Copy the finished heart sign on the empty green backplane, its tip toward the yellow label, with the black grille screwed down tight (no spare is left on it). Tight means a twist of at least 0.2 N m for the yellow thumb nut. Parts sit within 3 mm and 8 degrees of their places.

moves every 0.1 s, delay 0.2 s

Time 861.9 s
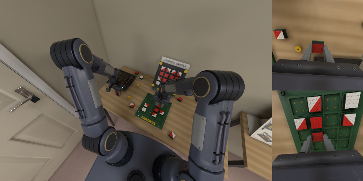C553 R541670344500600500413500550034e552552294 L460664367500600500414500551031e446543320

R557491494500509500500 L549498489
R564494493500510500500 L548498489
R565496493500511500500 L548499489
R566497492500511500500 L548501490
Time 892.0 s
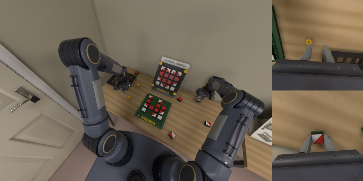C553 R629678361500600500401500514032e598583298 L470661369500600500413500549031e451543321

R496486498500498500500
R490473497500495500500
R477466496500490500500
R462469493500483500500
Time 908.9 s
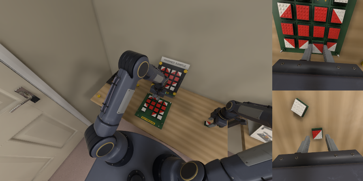C553 R626671309500600500452500412046e606554260 L535671360500600500413500550031e492556324

hold
hold
R500508499 L499501499
R500517499500499500500 L499504499
R500517499 L499507499
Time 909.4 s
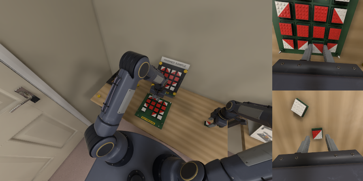C553 R626671309500600500452500412046e606554260 L535672360500600500413500549031e493557325

R500510500500500500482 L499507500500500500503
L499504499
R499501499
hold
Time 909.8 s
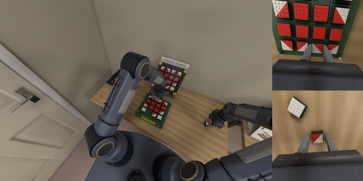C553 R627677309499600500453500412046e608558263 L535674359500600500413500550031e494558326

R498497499
R495486500 L499499500
R490474502
R478468504 L499497500
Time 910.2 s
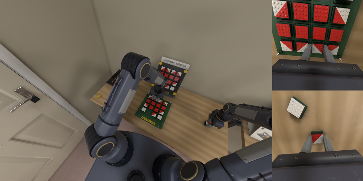C553 R627677309499600500453500412031e608558263 L535675359500600500413500550034e494559326

R464471506 L499495499
R451480509 L499487499
R444490511 L497480500500500500497
R440495512 L491478501
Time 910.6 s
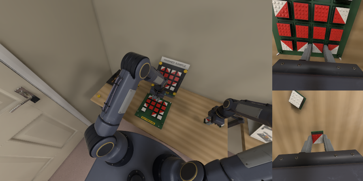C553 R618666311500600500453500412031e601550260 L535674360500600500413500549034e494558326

R440496512500501500500 L483482502
R440496511 L471486504
R439497511 L461489505
R439498511 L456491506
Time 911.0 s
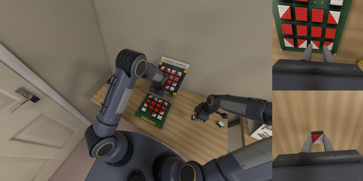C553 R595664316500600500452500412031e593546264 L532666360500600500413500549031e489553323

R441499511 L457492505
R441500512500501500500 L457493505500500500500
R440501511 L456494506
R442501511 L457496506
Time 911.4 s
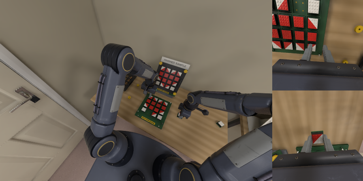C553 R571663320500600500452500412031e584544272 L516662362500600500413500549031e478548323

R441502511 L457496506
R441503511 L457497505
R442503511 L457498506
R447503510501501500500 L457500505
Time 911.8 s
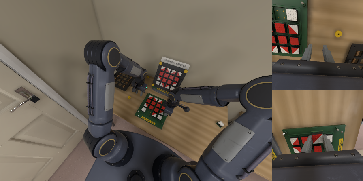C553 R547664325500600500451500413031e572545282 L498661365500600500413500549031e466545322

R454504508 L459500506501500500500
R468506505 L462501505
R481509503500500501500 L467501504
R492513501 L478501502
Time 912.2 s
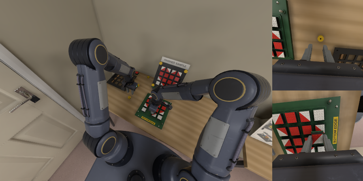C553 R525665330501600500450500413031e558548290 L481661368500600500413500550031e456543321

R497516500 L487500501
R500511499 L494499500
R501504499 L498499499
hold
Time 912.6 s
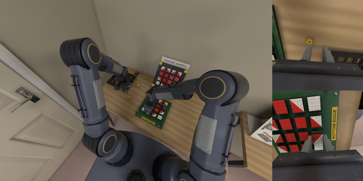C553 R519671331500600500450500413031e554552295 L471661369500600500413500550031e451543321

hold
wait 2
R501499498 L501499499
R502499498 L502499498
R502499498
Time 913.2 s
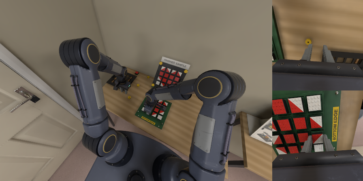C553 R519672331500600500450500413031e554552295 L470661369500600500413500550031e451543321

hold
hold
R500501499
R500503499
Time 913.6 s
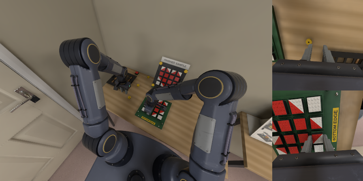C553 R520672331500600500450500413031e554552295 L470661369500600500413500550031e451543321

R500506499
R500507499500500500514
R500504499500500500503
hold
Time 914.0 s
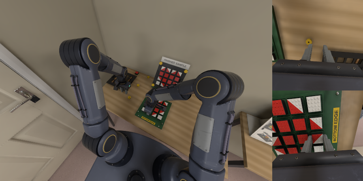C553 R520674331500600500450500413031e553553296 L470661369500600500413500550031e451543321

hold
hold
hold
hold
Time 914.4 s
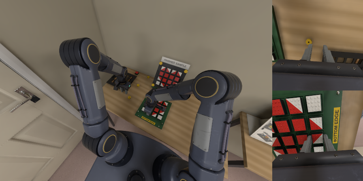C553 R520674331500600500450500413034e553554296 L470661369500600500413500550031e451543321

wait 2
R501489498
R501477498501500500497
R500471499
R500472499
R500479500
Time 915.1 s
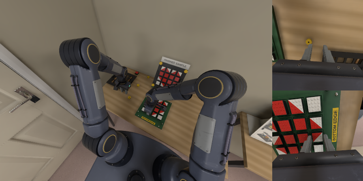C553 R520670330500600500450500413034e554551294 L470661369500600500413500550031e451543321

R500487499
hold
R501498499
hold
